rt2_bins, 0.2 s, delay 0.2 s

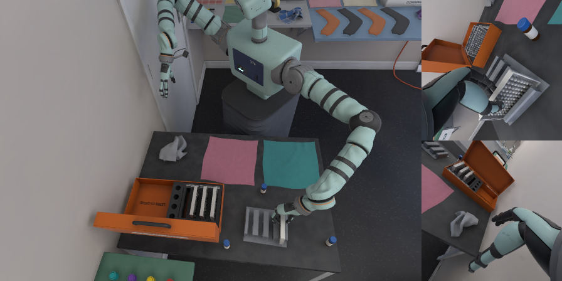R 430 -176 274, 0 0 -100, 86 50 0, 81, tips 13 -10 103, 18 89 104, 3 90 105. L 465 534 87, 17 20 -96, -63 77 5, 21, tips 13 -22 105, 18 -56 105, 3 -56 105. Base. Camera 805 623 1010, -34 -49 -80, -75 66 -8

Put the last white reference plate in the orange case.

0 128 128 128 128 128 128 0 128 128 128 128 128 128 128 128 128 128 128 128 128 128 128 217 128 123 128 128 131 128 128 132 128 128 128 128
